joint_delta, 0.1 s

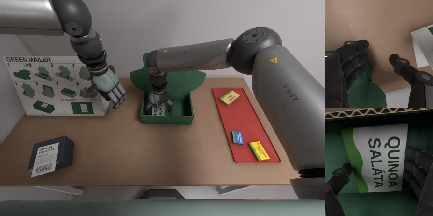R joints 99 0 -118 74 -65 16 77, 566 14 824, 0 -1 -100, 2 100 -1, 85, tips 0 -54 145, 23 49 146, 0 49 146, -23 49 146. L joints 127 37 -120 114 -73 23 46, 489 201 995, 1 1 -100, 45 89 1, 34, tips 0 27 145, 23 -25 146, 0 -25 147, -23 -25 147. Torso joints 686. Base. Head 0 52. Camera 131 2 1405, 61 0 -79, 0 -100 0

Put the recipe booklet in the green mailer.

R502496487500514505505485t500513500i500493500m500493500r500493500 L499500499500501499500499t500500500i500500500m500500500r500501499 T501 B500500500
